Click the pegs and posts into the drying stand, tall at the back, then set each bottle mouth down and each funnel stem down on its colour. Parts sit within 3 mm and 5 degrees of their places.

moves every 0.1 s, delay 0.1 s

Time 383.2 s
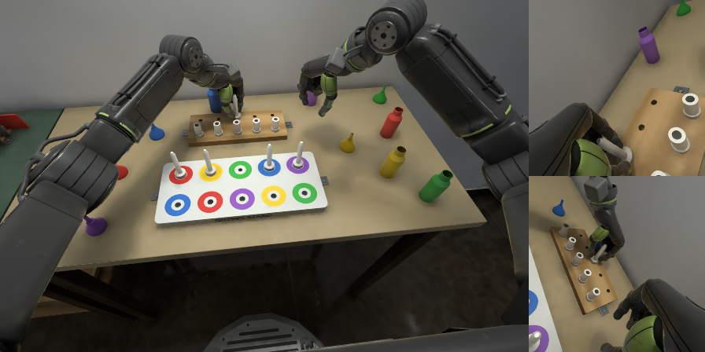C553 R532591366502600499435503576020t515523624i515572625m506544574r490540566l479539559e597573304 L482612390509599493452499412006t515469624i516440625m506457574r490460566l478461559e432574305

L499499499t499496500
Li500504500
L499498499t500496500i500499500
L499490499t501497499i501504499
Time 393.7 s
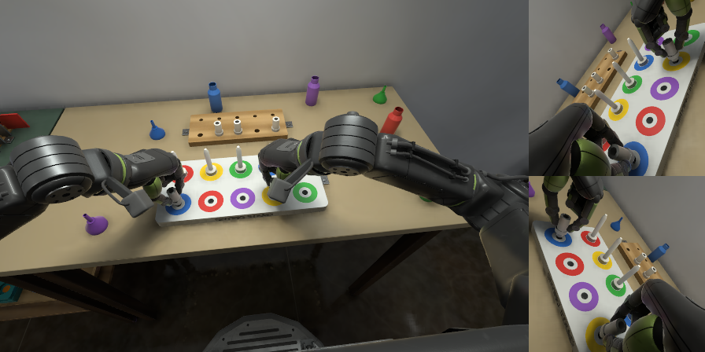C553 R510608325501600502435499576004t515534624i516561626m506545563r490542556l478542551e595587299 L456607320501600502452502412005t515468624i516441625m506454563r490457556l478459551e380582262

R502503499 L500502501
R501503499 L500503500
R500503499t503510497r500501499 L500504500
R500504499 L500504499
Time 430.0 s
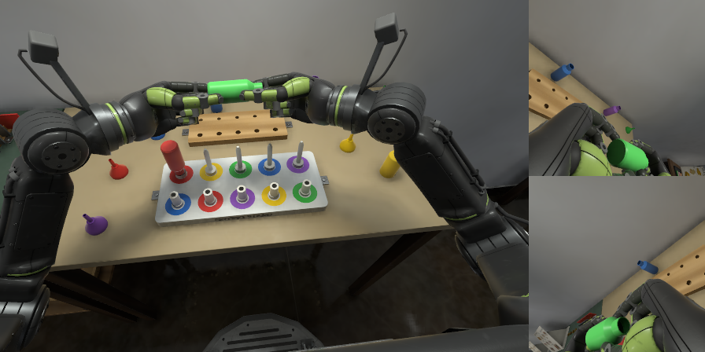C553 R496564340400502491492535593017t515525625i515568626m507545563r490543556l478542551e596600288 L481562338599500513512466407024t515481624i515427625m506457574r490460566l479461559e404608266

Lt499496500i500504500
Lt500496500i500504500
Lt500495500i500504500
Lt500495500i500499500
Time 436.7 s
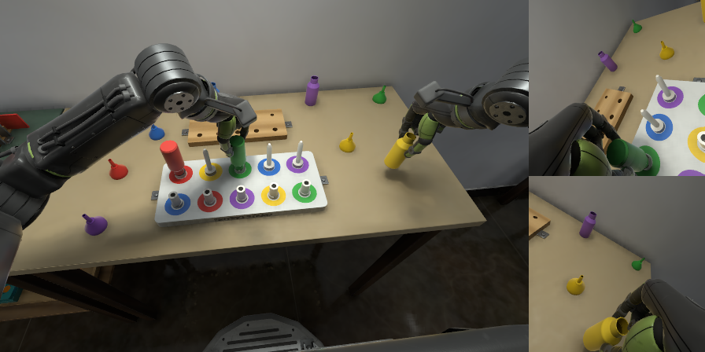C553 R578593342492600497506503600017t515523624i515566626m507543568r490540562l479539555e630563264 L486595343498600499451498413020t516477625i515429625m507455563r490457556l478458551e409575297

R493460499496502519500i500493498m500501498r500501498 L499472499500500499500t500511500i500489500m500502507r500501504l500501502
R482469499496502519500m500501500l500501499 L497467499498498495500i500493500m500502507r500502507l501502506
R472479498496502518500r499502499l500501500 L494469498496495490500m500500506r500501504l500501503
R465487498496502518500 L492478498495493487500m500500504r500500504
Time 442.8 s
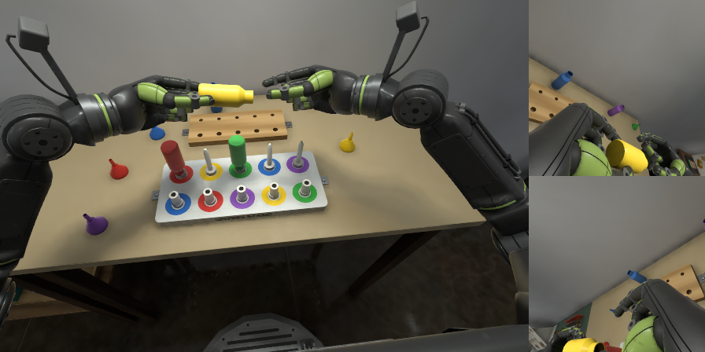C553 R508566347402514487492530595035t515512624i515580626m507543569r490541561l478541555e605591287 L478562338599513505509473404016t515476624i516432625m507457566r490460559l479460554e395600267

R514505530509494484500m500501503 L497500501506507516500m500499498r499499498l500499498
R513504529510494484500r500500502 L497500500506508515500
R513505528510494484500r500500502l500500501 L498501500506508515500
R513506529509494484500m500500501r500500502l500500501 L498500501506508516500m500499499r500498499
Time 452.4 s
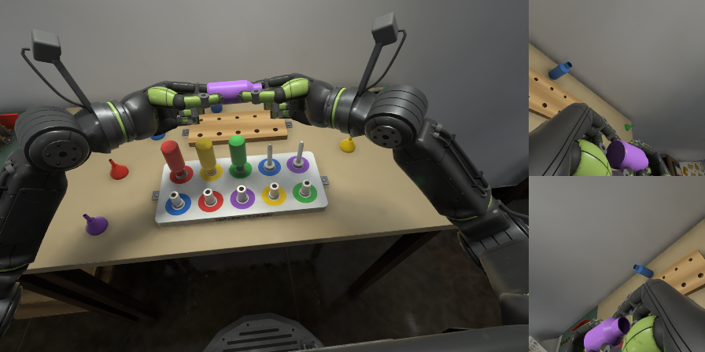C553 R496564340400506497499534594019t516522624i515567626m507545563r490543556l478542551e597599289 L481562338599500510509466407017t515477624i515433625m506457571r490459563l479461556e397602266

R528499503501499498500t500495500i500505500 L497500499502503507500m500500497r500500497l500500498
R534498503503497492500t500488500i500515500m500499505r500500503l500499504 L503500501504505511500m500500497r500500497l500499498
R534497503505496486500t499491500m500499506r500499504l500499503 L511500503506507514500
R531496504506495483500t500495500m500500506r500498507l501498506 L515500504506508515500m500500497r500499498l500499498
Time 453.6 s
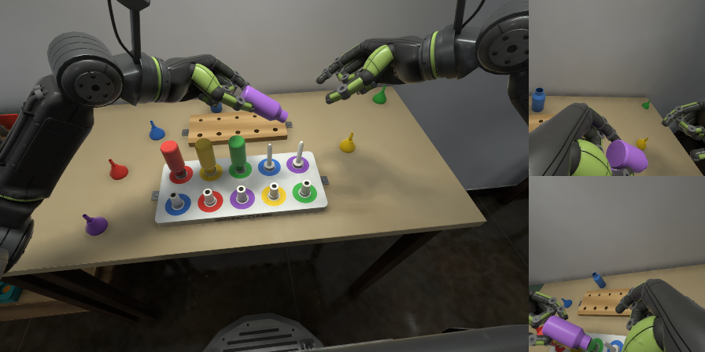C553 R532563343422561486496518598037t515511625i515583626m506543574r490541565l478540558e618573284 L495566341584554489495488401017t515477624i515433625m506455563r490458557l478458551e402584288

R524497502506495483500 L516500503506508515500
R520497501506496485500 L516500502507508515500
R514497500504497489500l500499500 L516500502507507515500
R507498499502498494500 L517500502506507515500
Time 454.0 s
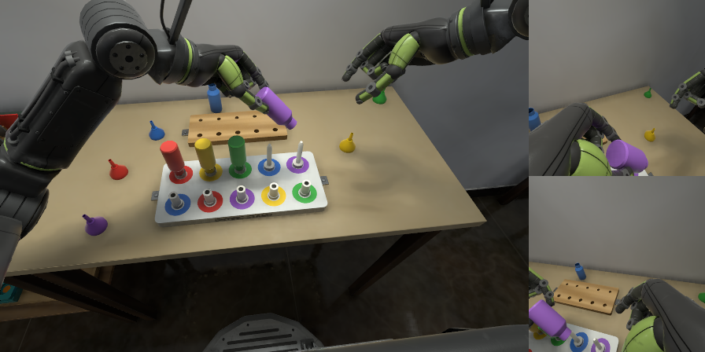C553 R543563344440579486492511599037t515511625i515583626m506544574r490540566l479540559e619567285 L502567343568572486485496401018t515477624i515433625m506455563r490457556l478458551e409576297

L517501502506507515500
L516501502506507515500
L516501502506507515500
R499498499 L516501501506508515500
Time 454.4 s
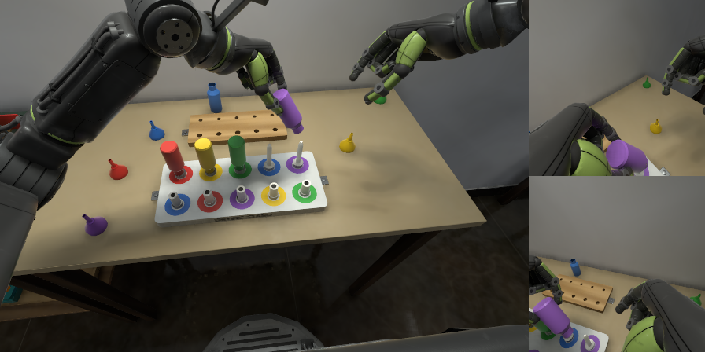C553 R545563344445582486490510599037t515511625i515583626m506544574r490540566l479539559e619566285 L509569344547587487474500403018t515477624i515433625m506455563r490457556l478458551e418567303

L517501501506508515500
L517501502507507515500
L516502501507507515500
L515505501506507514500
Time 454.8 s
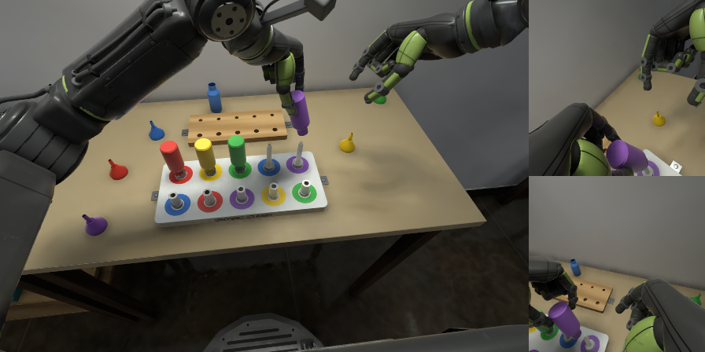C553 R545563344445582486490510599037t515511625i515583626m506544574r490540566l479539559e619566285 L516570346524597492463501407018t515477624i515433625m506455563r490457556l478458551e429558308

L512509501505507513500
L507513500505506511500
L503516499504504508500
L501511498502502505500
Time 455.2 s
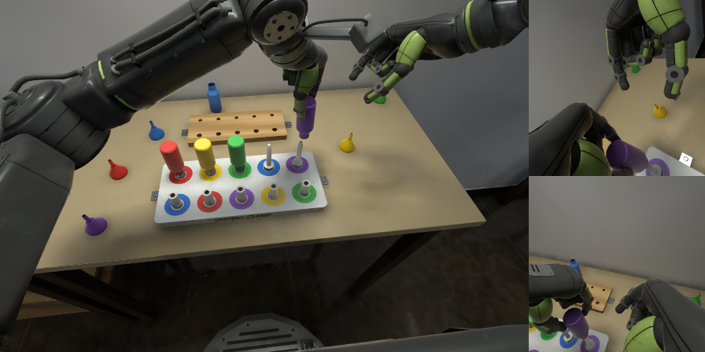C553 R545563344445582486490510599037t515511625i515583626m506544574r490540566l479539559e619566285 L520574347503600498453500412018t515477624i515433625m506455563r490457556l478458551e437554310

hold
hold
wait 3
R498499499 L498498499
hold
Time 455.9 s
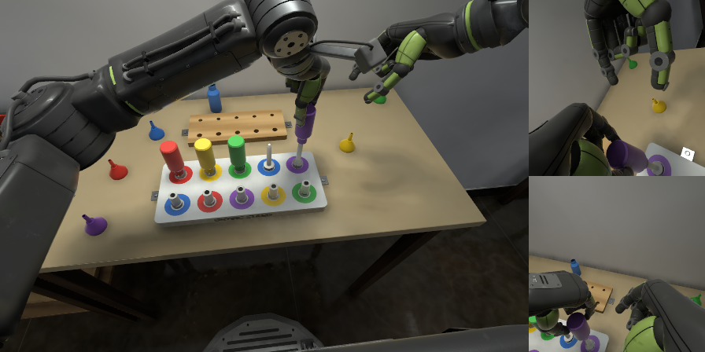C553 R545563344445582486490510599037t515511625i515583626m506544574r490540566l479539559e619566285 L521577347499600500452499412018t515477624i515433625m506455563r490457556l478458551e438554310

hold
L498499499
hold
L499501499
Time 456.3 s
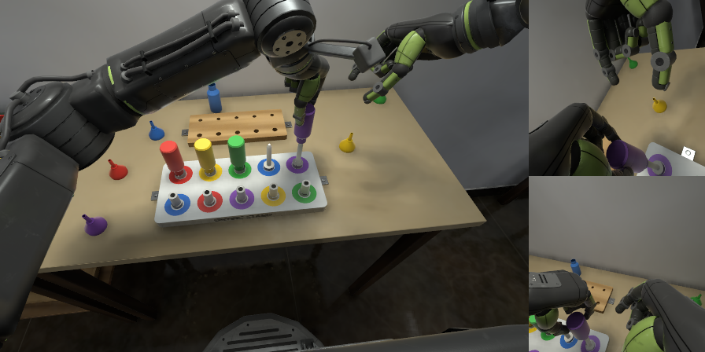C553 R545563344445582486490510599037t515511625i515583626m506544574r490540566l479539559e619566285 L520577347499600500452499412018t515477624i515433625m506455563r490457556l478458551e438554310

L500509499499500500500
L500518500t502488497i501511497
L500523500e498511499
L499525500500500500500e498511499
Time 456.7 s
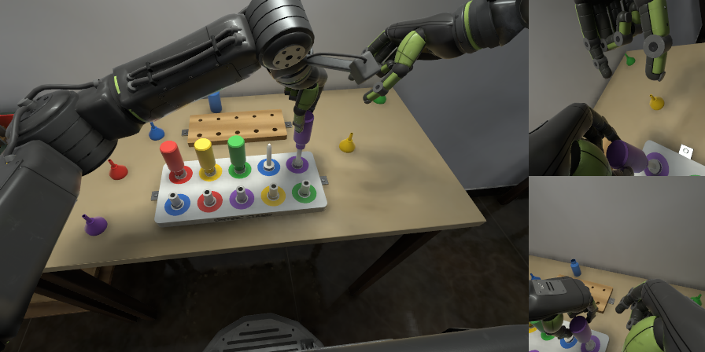C553 R545563344445582486490510599037t515511625i515583626m506544574r490540566l479539559e619566285 L520583347499600499452498412017t516476624i515433625m506455563r490457556l478458551e438557309

L499523499
L499520498
L499514499
L499510499t500489498
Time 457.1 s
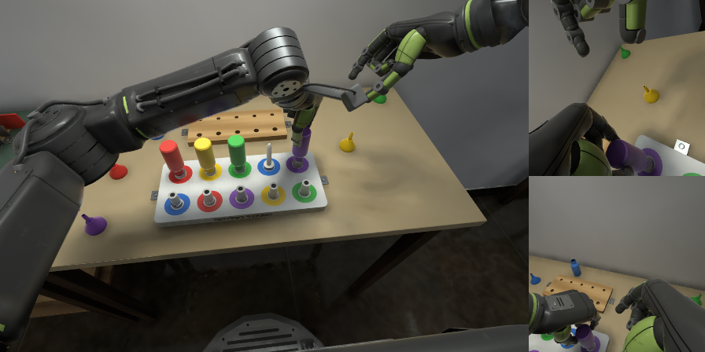C553 R545562344445582486490510599037t515511625i515583626m506544574r490540566l479539559e619566285 L520593347499600498452498412017t517476624i515433625m506455563r490457556l478458551e436562309

hold
hold
hold
L499499499500501500500t500494499i501506499
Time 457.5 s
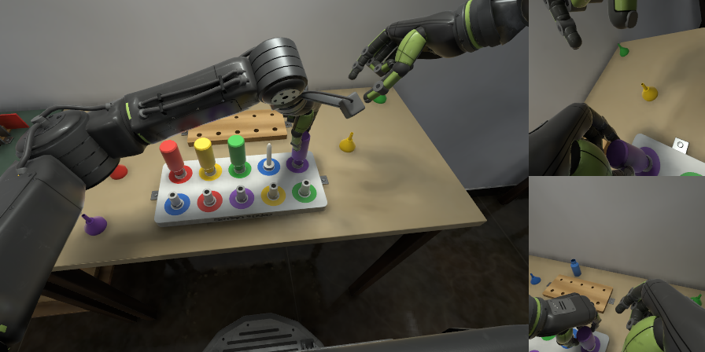C553 R545562344445582486490510599037t515511625i515583626m506544574r490540566l479539559e619566285 L520595347499600499452498412018t517476624i515433625m506455563r490457556l478458551e436563309

Lt500500499i500500501
Lt500502500i500498500
L499497499t500504500i500496500
L499486499t500510500i500488499m500500502r500501502l500501501
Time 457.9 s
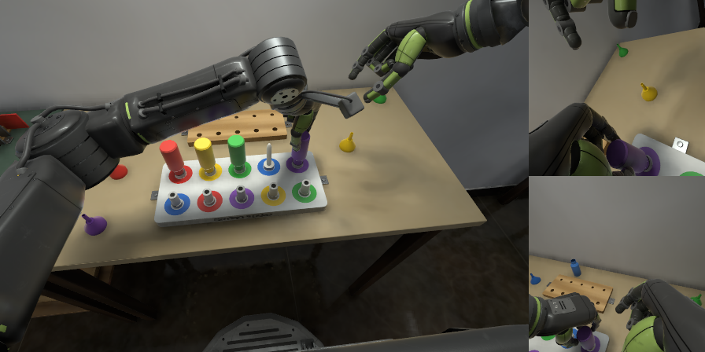C553 R545562344445582486490510599037t515511625i515583626m506544574r490540566l479539559e619566285 L520595347498600499451498413020t517478624i515431626m506455563r490457556l478458551e436563309

L497475500t499512500i500487499m500501507r500501504l500500503
L489471508t499507500i500491500m500502507l500501504
L480474518501498499500m500501508r500501506
L471486527501497499500l501502504
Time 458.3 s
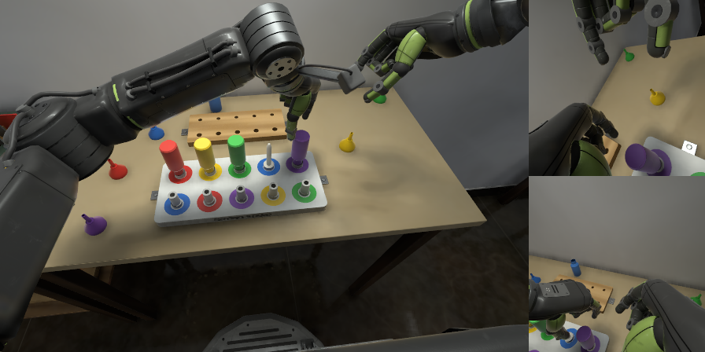C553 R545562344444582486490510599037t515511625i515583626m506544574r490540566l479539559e619566285 L517585350499600499451498413036t516489624i515418625m506456570r490458560l478459555e435559309

L466498533501497500500m500500503r500501505
L463503535501496499500m500500502r500500502l501501503
L463504535502496499500r500500502e483500496
L464504534502496500500l500500502
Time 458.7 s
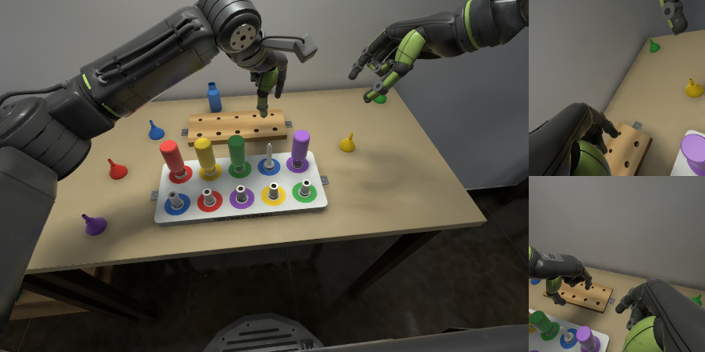C553 R545562344445582486490510599037t515511625i515583626m506544574r490540566l479539559e619566285 L503584365500600500456500410036t516488624i515418626m506457574r490460565l479461558e429558308

L465503534502496500500l500500501
L464504534502496499500
L464504534502497499500
L463504535502496499500
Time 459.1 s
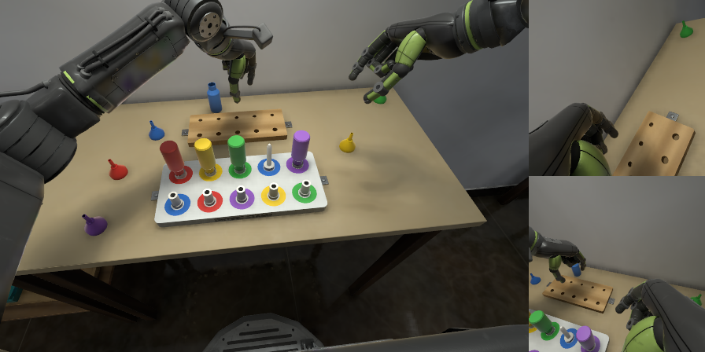C553 R545563344445582486490510599037t515511625i515583626m506544574r490540566l479539559e619566285 L487587381500600502461502408036t516488624i515418626m506457574r490459566l479461559e424558307

L464503535502496500500
L465504534502496500500
L467506532503496499500
L474511525503496499500
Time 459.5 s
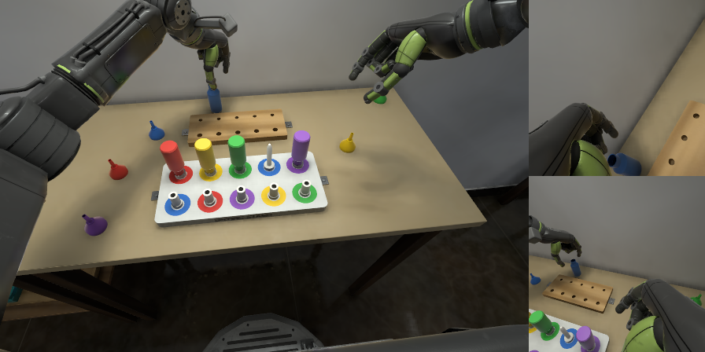C553 R545563344445582486491510599037t515511625i515583626m506544574r490540566l479539559e619566285 L472589397501600504467504406036t516488624i515418626m506457574r490459566l479461559e426558307

L483514515502496500500
L492510506
L497502501
hold
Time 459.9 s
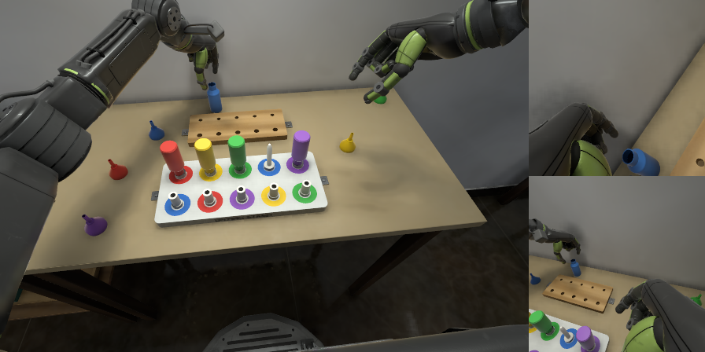C553 R545563344445582486490510599037t515511625i515583626m506544574r490540566l479539559e619566285 L465594403501600506471506405036t516488624i515418626m506457574r490459566l479461559e429559308

hold
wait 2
L500508499t499495500i500505500
L500518499
L500522499t500495500i501505500
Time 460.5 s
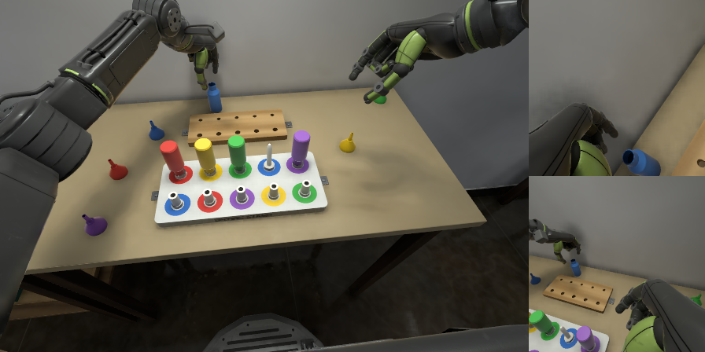C553 R545563344445582486490510599037t515511625i515583626m506544574r490540566l479539559e619566285 L465596403501600506471506405035t515487624i515419626m506457574r490459566l479461559e429559308

L500520499t500496500i500506500
L500516498t500496500i500506500
L500512498i500506500
L499505499t500496500i500506500
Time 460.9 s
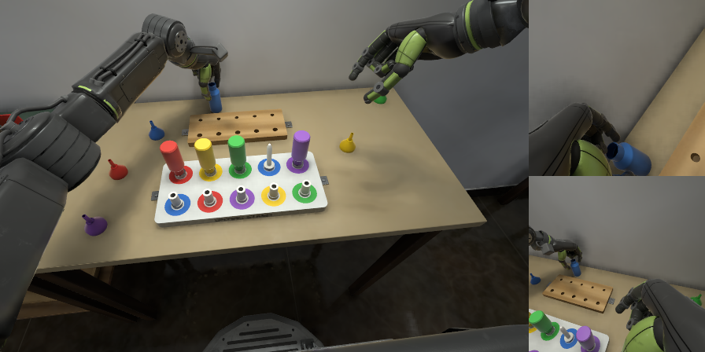C553 R545563344445582486490510599037t515511625i515583626m506544574r490540566l479539559e619566285 L466605403501600506471506405025t515482624i515426626m506457574r490459566l479461559e429564307

Li500506500
R499499499500500499500 L499502498500500499500t500496500i500506500
Lt500496500i500501499
Lt500497500i500505499m500500501
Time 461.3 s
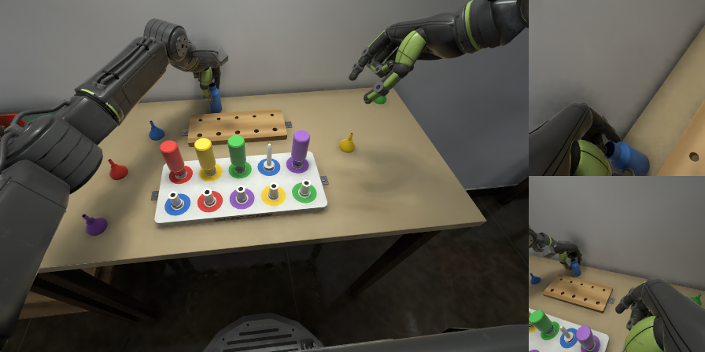C553 R545563344445582486491510599037t515511625i515583626m506544574r490540566l479539559e619566285 L466606404501600507471507405020t515479624i515431626m506457573r490459566l479461559e429565307

Lt500493499i501510498m500500499r500500498l500500498
R498499499500500501500 L499500498t501489498i502514497m500500497r500500497l501500497e500496501
R493499498499501504500 L499488499499499499500m500500497
R488499497497502508500 L498474499499498497500t501487497i502513496m500500497r500500497l501499497
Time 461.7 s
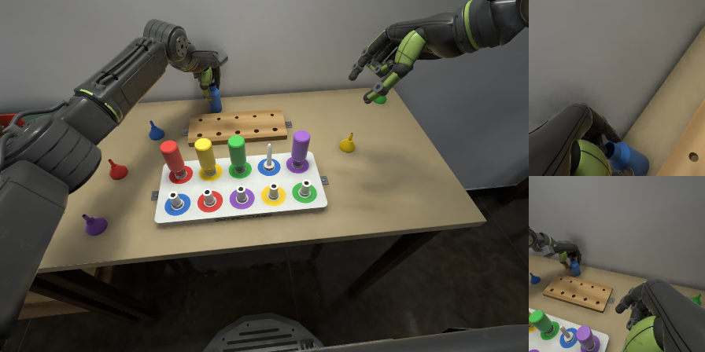C553 R545563344445582486490510599037t515511625i515583626m506544574r490540566l479539559e619566285 L466606404502600507471507405018t515478624i515433626m506457572r490459564l479461558e429564307

R482500496495503512500 L498462499498497491500i501513497m500500497r500500497
R478500495494503515500 L497456498496495486500m500500497l500500498
R476500496494504516500 L497457496496494483500m500500497r500500497l500500498
R476500496494504517500 L498461494496493483500
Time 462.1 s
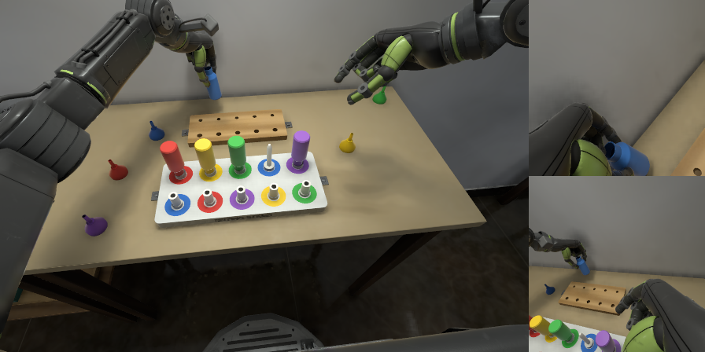C553 R537563343431571484492515599037t515511625i515583626m506544574r490540566l479539559e618570285 L466592403514599503477506403017t515477624i515433626m507457568r490460561l479460555e428558308

R476500496494504517500 L499470488495493483500m500500497r500499497l500499498
R476501496494504516500 L502477480495494482500
R476501496494504516500 L502486474495494483500
R475501495494504517500 L504490469495494483500m500499499r500499498l500499499e468519484
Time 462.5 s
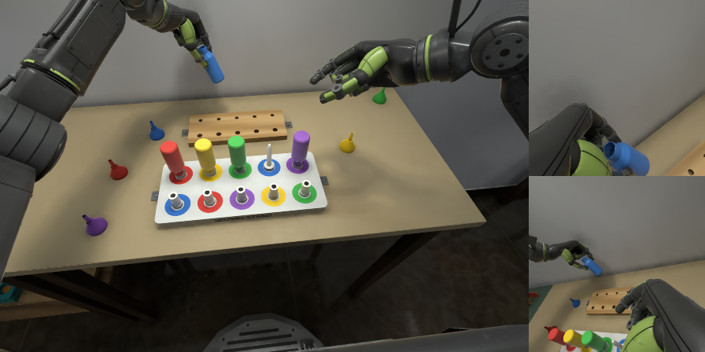C553 R526563342415550484494522597037t515511625i515583626m506544574r490540566l479539559e616576284 L467578398539592499488504401017t515477624i515433626m507457564r490459558l479459553e421557306

R475501495494504516500 L505492467495494483500e469518483
R475501495494504516500 L505493467495494482500
R476501495494504516500 L505493468495494482500m500499499r499499499l500499499
R477501496494504516500 L505493468495494483500
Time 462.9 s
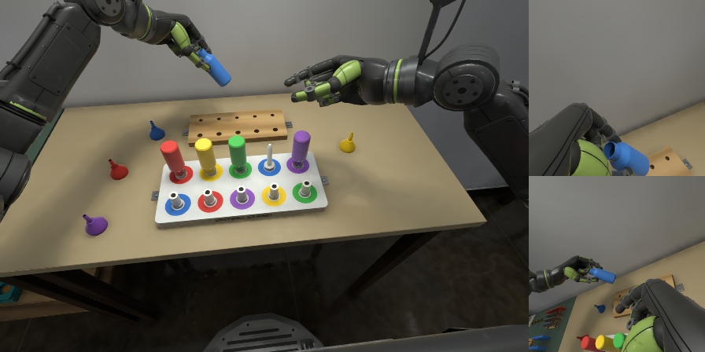C553 R515563341404525486494529595037t515511625i515583626m506544574r490540566l479539559e613585284 L470573385562579499499499400018t515477624i515433626m507456563r490458556l478459552e407566299

R480500496495503513500 L506493468495494483500
R484500496497502510500 L506493468495494483500
R491500497498501506500 L506493467495494483500
L506493467495494482500
